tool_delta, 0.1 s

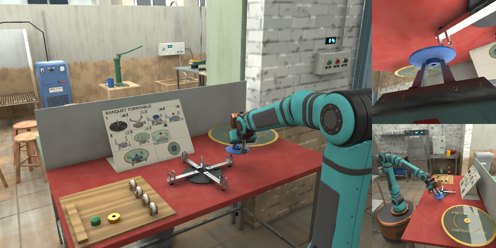R 226 522 1287, -7 72 69, -99 0 -11, 32. Camera 626, -1 30 95, 100 3 0

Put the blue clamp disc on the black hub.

R510575471493500494486
